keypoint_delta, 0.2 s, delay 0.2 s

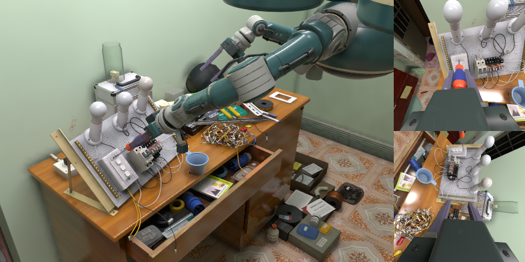R 41 477 1197, -71 69 -15, -69 -63 35, 42. L -172 569 893, -64 67 38, 55 6 83, 25. Camera 909, 0 51 86, 100 0 0

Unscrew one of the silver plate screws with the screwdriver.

R500500500 L498500503490506471510496523
